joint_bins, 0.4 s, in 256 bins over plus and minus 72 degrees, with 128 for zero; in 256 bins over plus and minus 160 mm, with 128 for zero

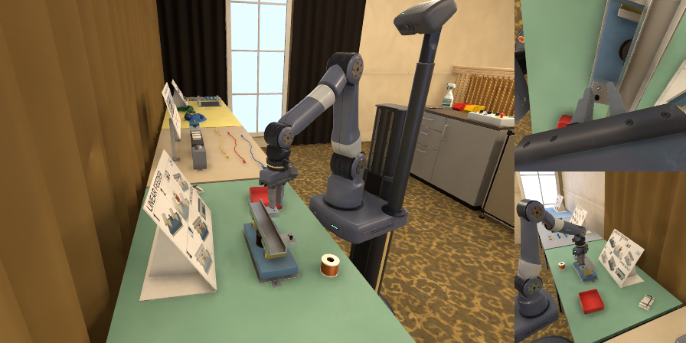R joints -11 21 96 0 63 86, 440 75 136, 0 0 -100, 97 26 0, 24. Torso joints 492. Base. Camera 900 779 586, -45 -81 -38, -88 48 2

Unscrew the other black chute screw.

134 126 131 128 127 185 55 128 128 128 128
